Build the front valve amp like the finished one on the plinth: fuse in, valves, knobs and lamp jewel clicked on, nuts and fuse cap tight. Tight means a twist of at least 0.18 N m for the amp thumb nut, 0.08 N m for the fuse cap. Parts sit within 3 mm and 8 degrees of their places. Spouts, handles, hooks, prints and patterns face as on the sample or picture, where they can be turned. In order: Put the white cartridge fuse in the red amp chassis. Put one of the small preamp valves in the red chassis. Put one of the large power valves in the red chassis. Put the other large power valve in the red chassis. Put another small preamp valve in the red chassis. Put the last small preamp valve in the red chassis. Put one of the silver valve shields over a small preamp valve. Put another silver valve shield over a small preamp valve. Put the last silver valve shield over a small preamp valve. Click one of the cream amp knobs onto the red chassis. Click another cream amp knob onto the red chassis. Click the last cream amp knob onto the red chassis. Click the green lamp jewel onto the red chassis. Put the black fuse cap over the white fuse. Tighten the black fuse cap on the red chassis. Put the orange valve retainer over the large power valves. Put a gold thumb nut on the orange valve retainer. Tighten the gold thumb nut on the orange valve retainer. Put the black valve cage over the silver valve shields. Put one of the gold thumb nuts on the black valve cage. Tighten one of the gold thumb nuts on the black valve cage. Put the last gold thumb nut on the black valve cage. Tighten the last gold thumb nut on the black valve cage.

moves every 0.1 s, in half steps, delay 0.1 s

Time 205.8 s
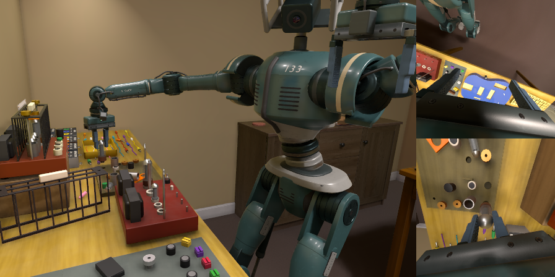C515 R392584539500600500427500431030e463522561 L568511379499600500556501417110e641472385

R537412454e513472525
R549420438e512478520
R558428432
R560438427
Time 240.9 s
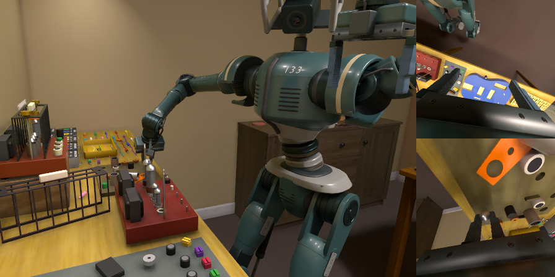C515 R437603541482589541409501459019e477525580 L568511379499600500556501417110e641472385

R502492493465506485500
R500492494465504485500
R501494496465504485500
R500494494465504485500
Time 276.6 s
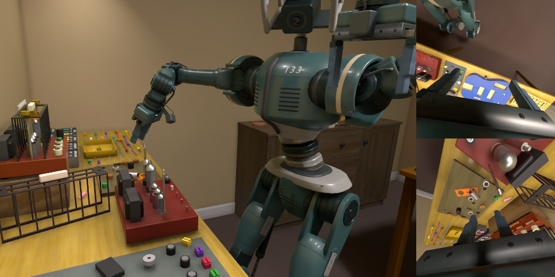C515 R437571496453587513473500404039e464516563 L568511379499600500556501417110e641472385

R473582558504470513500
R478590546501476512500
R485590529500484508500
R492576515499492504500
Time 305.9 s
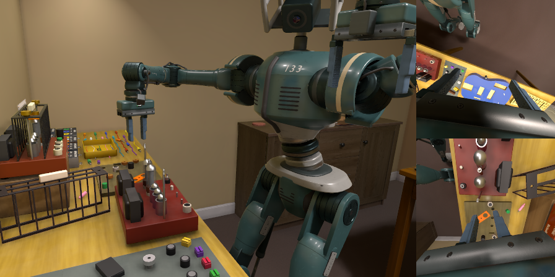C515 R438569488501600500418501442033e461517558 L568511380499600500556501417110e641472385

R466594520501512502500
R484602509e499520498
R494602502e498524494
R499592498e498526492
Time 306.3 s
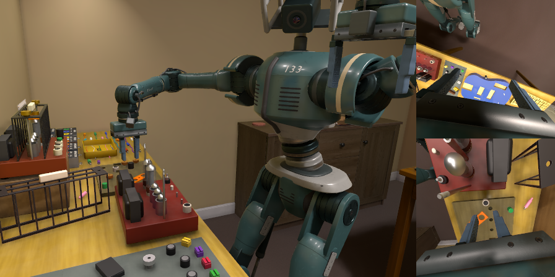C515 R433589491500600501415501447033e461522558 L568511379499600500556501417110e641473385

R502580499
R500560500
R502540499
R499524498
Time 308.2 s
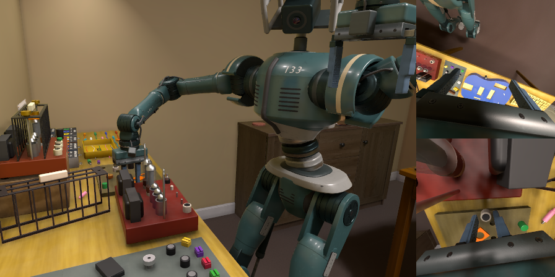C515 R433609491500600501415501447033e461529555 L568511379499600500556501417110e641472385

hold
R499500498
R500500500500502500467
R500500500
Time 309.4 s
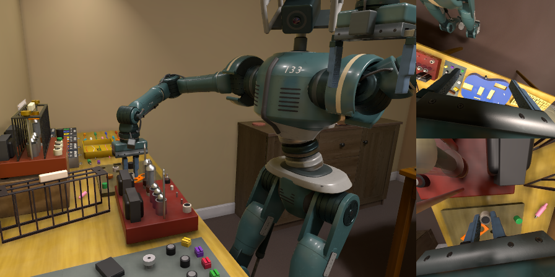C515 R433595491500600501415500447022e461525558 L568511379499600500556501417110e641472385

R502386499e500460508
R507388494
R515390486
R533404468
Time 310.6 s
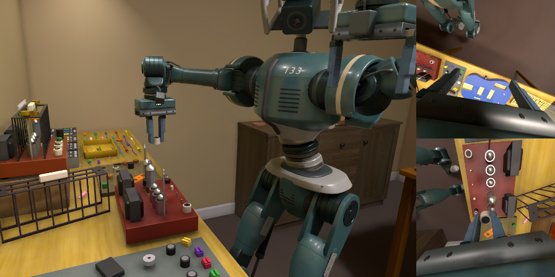C515 R464563461500600501415501447022e454513534 L568511379499600500556501417110e641472385

R568560433
R562572439
R554582447
R539584462
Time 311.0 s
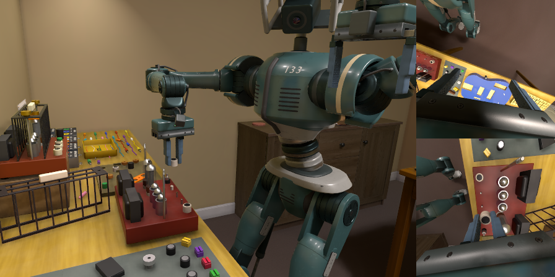C515 R477578448500600501415501447022e453520518 L568511379499600500556501417110e641472385

R526578474
R513566488
R507550494
R501528498
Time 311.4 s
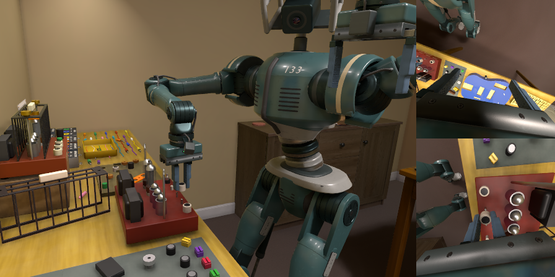C515 R481592445500600501415501447022e455528513 L568511379499600500556501417110e641472385

R500512500
hold
R500502500
hold
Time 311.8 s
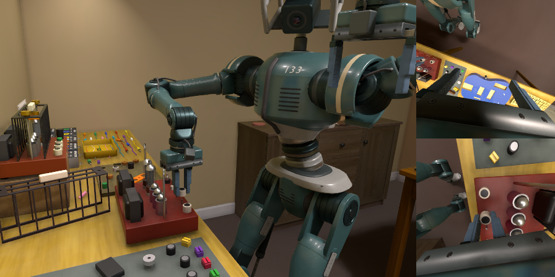C515 R481594444500600501415501447022e455529513 L568511379499600500556501417110e641472385

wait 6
R500510500
R500520500
R501524502
R500522500
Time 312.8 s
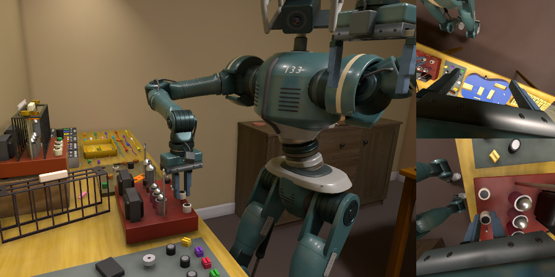C515 R481597445500600501415501447022e455530513 L568511379499600500556501417110e641472385

R500524500
R500524500
R500522500
R500524500
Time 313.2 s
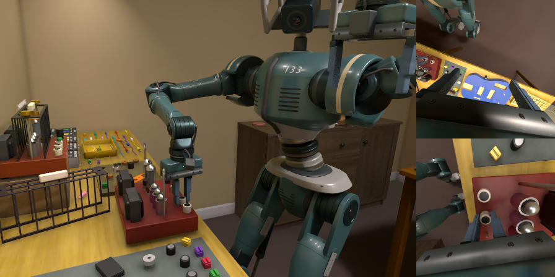C515 R481600445500600501415500447022e455532512 L568511380499600500556501417110e641472385

R500526500
hold
hold
R500512500
R500500500
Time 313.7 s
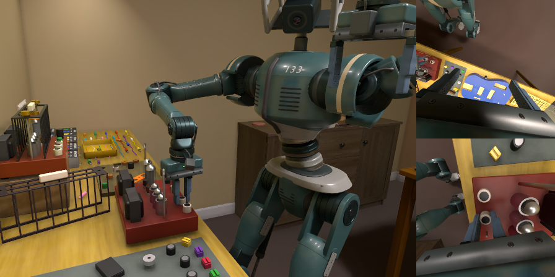C515 R481600445500600501415500447022e455532512 L568511380499600500556501417110e641473385

R500498500
hold
hold
R500498500500500500500
R500498500500500500511
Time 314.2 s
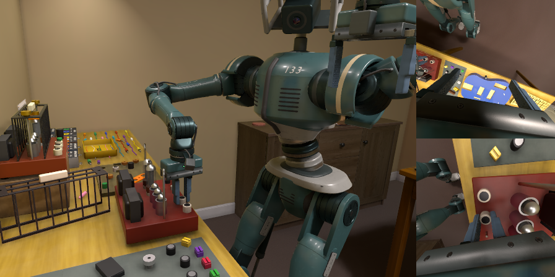C515 R481600445500600501415500447022e455532513 L568511379499600500556501417110e641472385

hold
hold
hold
R500496500
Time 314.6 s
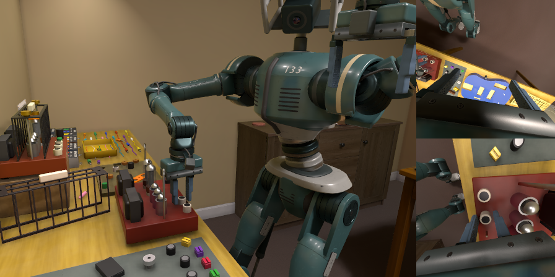C515 R481600445500600501415500447033e455532513 L568511379499600500556501417110e641472385

R501480502e496480501
R498460507e494472508
R495450526500496500500
R489452551500490500500
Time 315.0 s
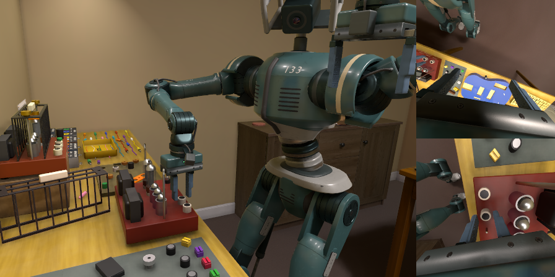C515 R481594446500600500416500446033e454527515 L568511379499600500556501417110e641473385

R479458579500484500500
R471466595500482500500
R464476601500480500500
R458482603502480499500
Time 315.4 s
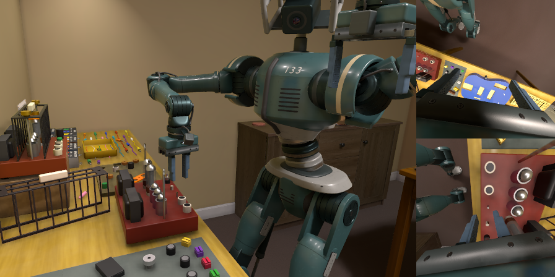C515 R476586462500600500422500437033e454522536 L568511379499600500556501417110e641473385

R450488601502480499500
R445492599502480499500
R440496596500480500500
R434498591500480500500
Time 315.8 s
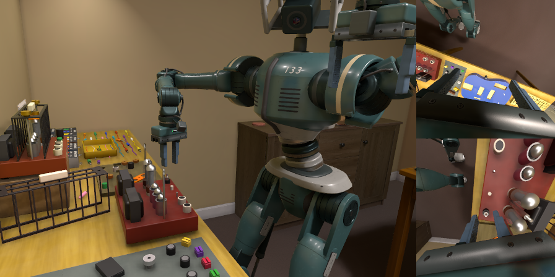C515 R466584483500600500432500426033e462520560 L568511379499600500556501417110e641473385

R429502587502480499500
R426504583502480499500
R421508580500480500500
R418510577501480502500
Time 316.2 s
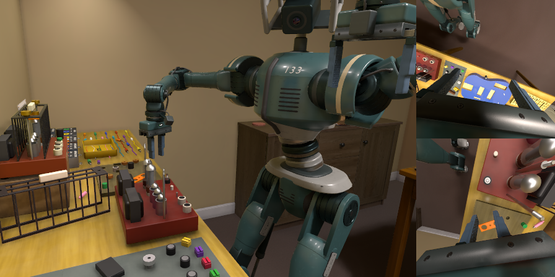C515 R451584502501600500443501418033e471520574 L568511379499600500556501417110e641473385

R415514574501480502500
R411516569501482502500e508494512
R410520563500482500500
R409524559500482500500
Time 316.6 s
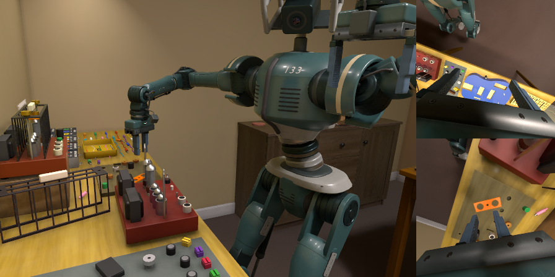C515 R433587517500600500455500411033e474519577 L568511379499600500556501417110e641472385

R410532556502484499500
R413538552501486502500
R425546542501486502500
R438550532501488502500
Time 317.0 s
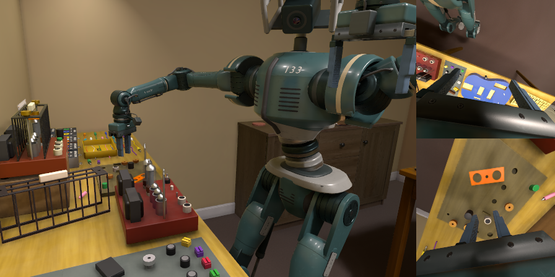C515 R414594529501600500465500406033e470521572 L568511379499600500556501417110e641473385

R463548517
R481542507
R494528502
R498514501
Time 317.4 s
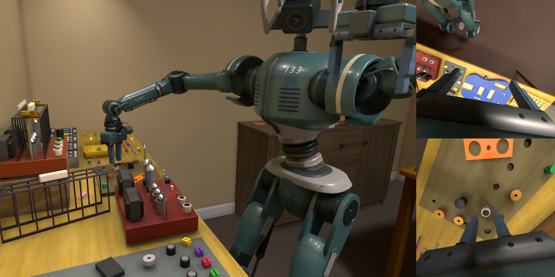C515 R407603532500600500469500405033e467524568 L568511379499600500556501417110e641473385

hold
R501502498
hold
R500502500
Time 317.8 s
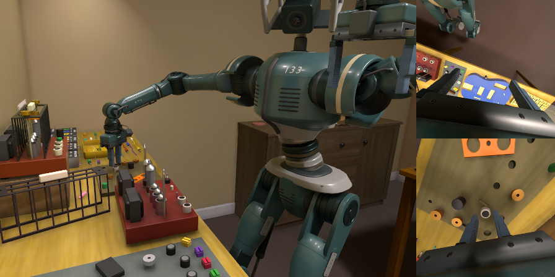C515 R407604532500600500469500405033e467524568 L568511379499600500556501417110e641472385

hold
R500500500
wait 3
R500512500
R500524500
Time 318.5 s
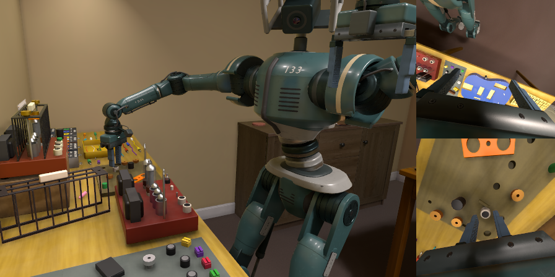C515 R407605532500600500469500405033e467524567 L568511379499600500556501417110e641472385

R502530499
R500524500
R500514500
R500504500500498500500
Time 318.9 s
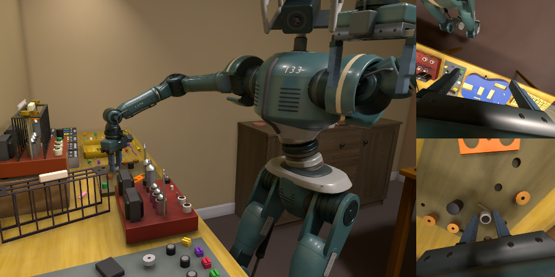C515 R407610532500600500469501405033e466526566 L568511379499600500556501417110e641472385

hold
R500500500500500500467
hold
hold
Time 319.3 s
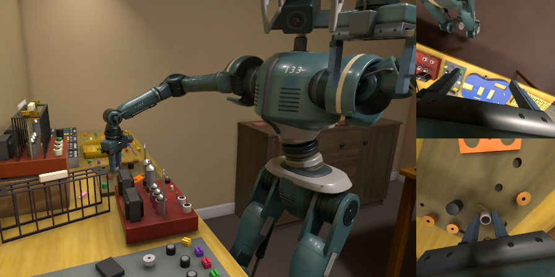C515 R407610532500600500469500405024e466526566 L568511379499600500556501417110e641472385

hold
R500496500
R500478500
R502456499
R515438487
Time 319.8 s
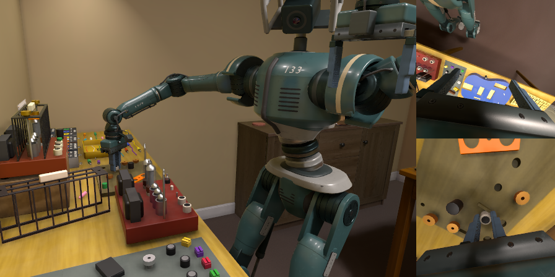C515 R407607532500600500469500405023e467525567 L568511379499600500556501417110e641472385

R530430475
R553434460e515474525
R575444450
R589456448
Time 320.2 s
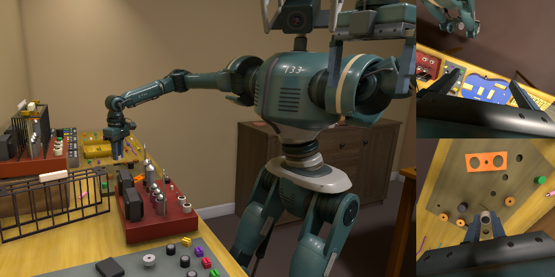C515 R415594526500600500469500405023e471520573 L568511379499600500556501417110e641472385

R594466449
R597474448
R597478446
R596482442
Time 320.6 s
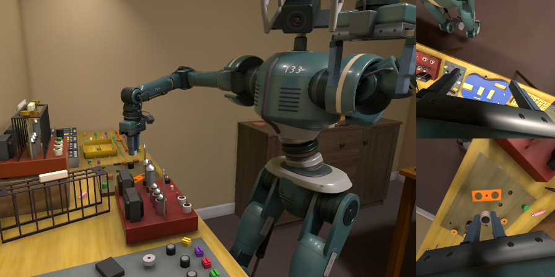C515 R435587514500600500469500405023e474519577 L568511379499600500556501417110e641472385

R593484439
R588488429
R582490421e460496455
R571494412
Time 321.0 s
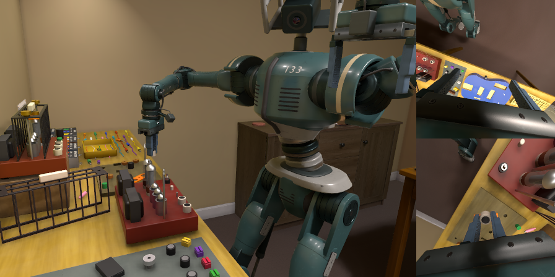C515 R454583501500600500469500405023e469519571 L568511380499600500556501417110e641472385

R560496404
R550500399
R541504395
R535512395
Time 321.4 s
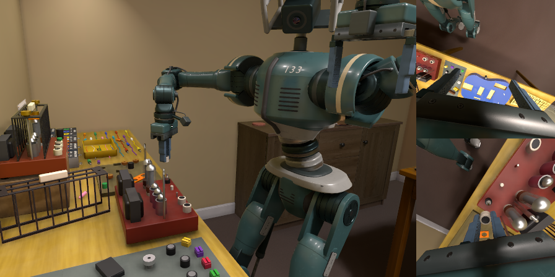C515 R466583481500600501469501405023e458520551 L568511379499600500556501417110e641472385

R535518397e469512384
R537526409e480510398
R534532428
R527536455
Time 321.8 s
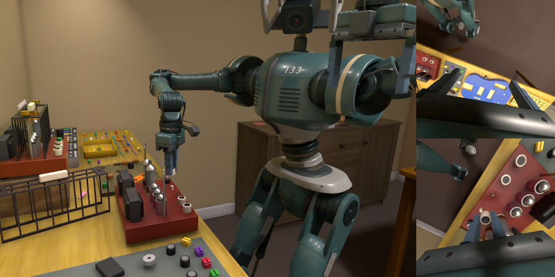C515 R474587460500600501469501405023e453523529 L568511379499600500556501417110e641473385

R516534477
R508524492
R503512497
R500504500
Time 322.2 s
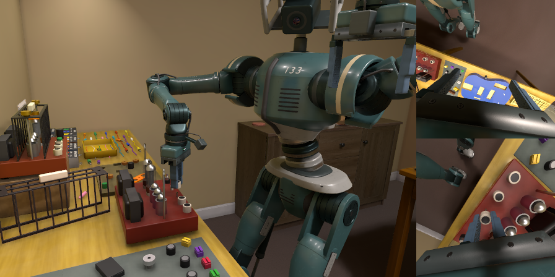C515 R477593456500600501469501405023e453526525 L568511379499600500556501417110e641473385

R500502500
hold
hold
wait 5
R500510500
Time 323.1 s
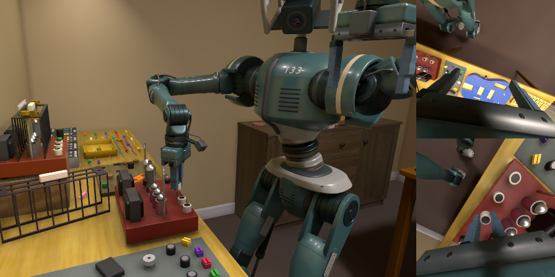C515 R477594456500600500469500405023e454526525 L568511379499600500556501417110e641473385

R500520500
R500524500
R500522500
R500524500
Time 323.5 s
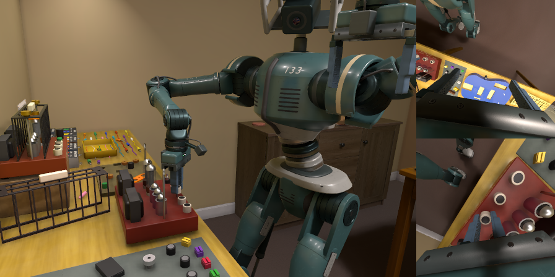C515 R477598456500600501469501405023e454528525 L568511379499600500556501417110e641473385

R500524500
R500522500
R500526500
R500528500
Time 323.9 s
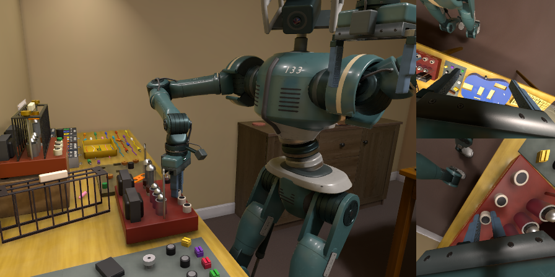C515 R477600456500600500469500405023e454529524 L568511380499600500556501417110e641473385

hold
hold
R500512500
R500500500
R500498500
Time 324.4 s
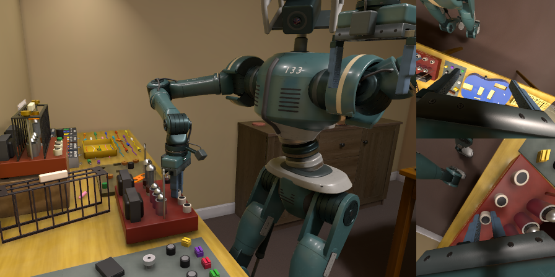C515 R477600456500600500469500405023e454529524 L568512379499600500556501417110e641473385

hold
hold
hold
R500496500500500500510
hold
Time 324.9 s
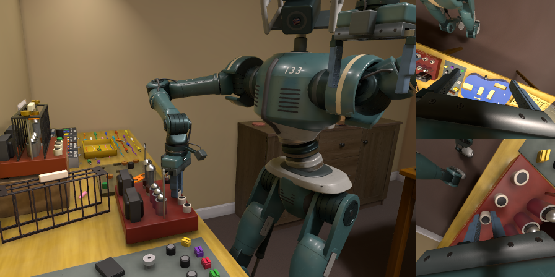C515 R477600456500600500469500405023e454529524 L568511379499600500556501417110e641473385

hold
hold
R500498500
R500480500
